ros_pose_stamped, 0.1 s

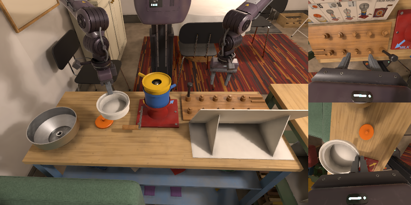R 519 -242 221, 1 0 -100, -95 -32 -1, 4. L 412 259 160, 0 0 -100, -19 -98 0, 55. Base. Camera 1072 -38 691, -71 -2 -70, 1 100 -4
right_pose: {position: {x: 0.5189, y: -0.2417, z: 0.2205}, orientation: {x: -0.811, y: 0.585, z: -0.005, w: 0.005}}
right_gripper: {position: 0.0042}
left_pose: {position: {x: 0.4116, y: 0.2594, z: 0.1603}, orientation: {x: -0.995, y: 0.098, z: 0.001, w: 0.002}}
left_gripper: {position: 0.0546}
base: {forward: 0.0000, left: 0.0000, turn_left: 0.000}

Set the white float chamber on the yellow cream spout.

right_pose: {position: {x: 0.4927, y: -0.2045, z: 0.2507}, orientation: {x: -0.811, y: 0.585, z: -0.003, w: 0.005}}
right_gripper: {position: 0.0000}
left_pose: {position: {x: 0.4116, y: 0.2594, z: 0.1601}, orientation: {x: -0.995, y: 0.098, z: 0.001, w: 0.001}}
base: {forward: 0.0001, left: 0.0001, turn_left: 0.000}
